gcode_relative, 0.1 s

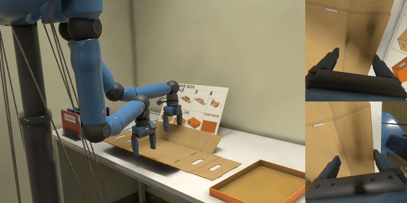R 332 -1 66, 3 1 -100, -92 -40 -3, 94. L 573 236 73, -2 -1 -100, 92 40 -3, 94. Base. Camera -87 -1369 617, 32 92 -22, 94 -33 -5

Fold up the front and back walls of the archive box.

T1 G91 G1 X10.2 Y6.4 Z10.7 A-0.1 B-0.4 C-0.8 S94.0
T2 G91 G1 X-10.6 Y-6.1 Z10.4 A-0.1 B0.1 C-1.2 S94.0
